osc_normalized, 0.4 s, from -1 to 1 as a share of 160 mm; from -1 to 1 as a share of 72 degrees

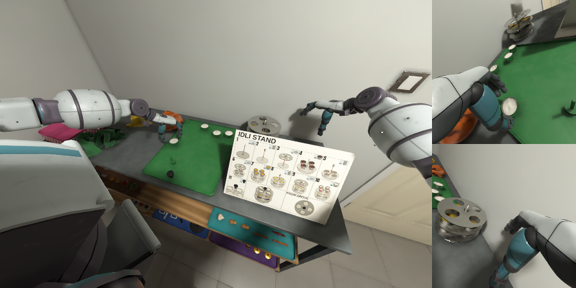R 959 103 194, 11 18 -98, 52 83 21, 119, tips 21 -14 152, 30 130 154, 6 130 154. L 469 688 71, 0 0 -100, -98 20 0, 66, tips 21 -15 153, 34 -101 155, 9 -101 154. Base. Head 42 43. Camera 160 55 629, 54 49 -69, 67 -74 0

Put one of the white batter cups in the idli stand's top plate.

[0.000, 0.000, 0.000, 0.000, 0.000, 0.000, -1.00, 0.000, 0.000, 0.000, 0.000, 0.000, 0.000, 0.000, 0.000, 0.000, 0.004, -0.013, -0.149, 0.000, 0.000, 0.000, -0.11, 0.000, 0.000, 0.000, 0.000, 0.000, 0.000, 0.000, 0.000, 0.000, 0.000, 0.000, 0.000, 0.000, 0.000]
